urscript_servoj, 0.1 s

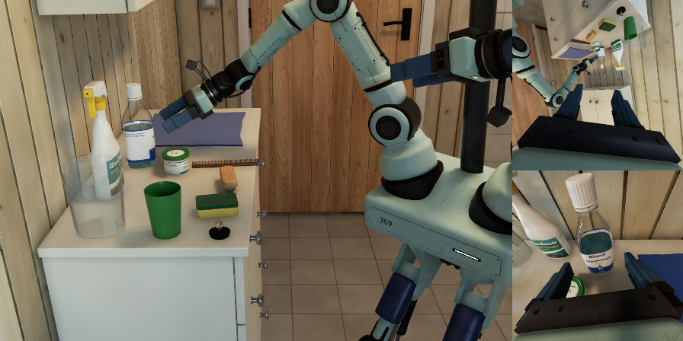R joints 71 4 12 111 114 28 43, 301 -629 115, 76 -45 -47, -50 -86 0, 94. L joints -58 -13 -43 100 38 72 -105, 286 68 349, 7 -93 -35, 95 -5 32, 53. Torso joints 291. Camera 1064 549 579, -62 -68 -41, -73 68 -3
servoj([1.2364, 0.0634, 0.2013, 1.9331, 1.9943, 0.4878, 0.7582]) # right
rq_move(0) # right
servoj([-1.0195, -0.2347, -0.7576, 1.7425, 0.6718, 1.2486, -1.8389]) # left
rq_move(110) # left
set_torso([0.291])

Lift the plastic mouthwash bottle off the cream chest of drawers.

servoj([1.2210, 0.0992, 0.2086, 1.9002, 2.0181, 0.4676, 0.7333]) # right
servoj([-1.0286, -0.2168, -0.7420, 1.7248, 0.6428, 1.2489, -1.8604]) # left
